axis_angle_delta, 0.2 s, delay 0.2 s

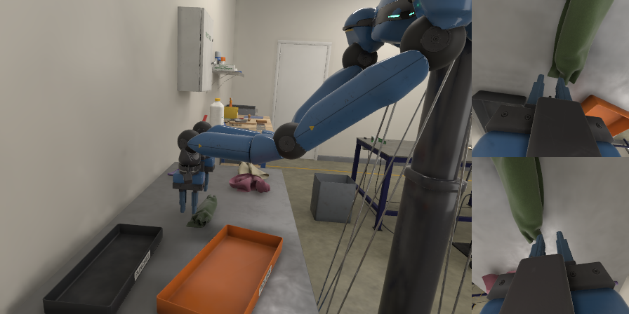R 620 -204 60, 0 0 -100, 100 -2 0, 26. L 626 -1 59, 0 0 -100, -100 2 0, 26. Base. Camera 442 892 469, 4 -97 -24, -100 -6 5

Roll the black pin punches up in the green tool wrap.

right position: -1.5 4.2 0.3; rotation: 0.69 0.73 0.06 0.4; gripper: 6.6
left position: 0.0 1.1 0.2
base: 0.0 0.0 0.0
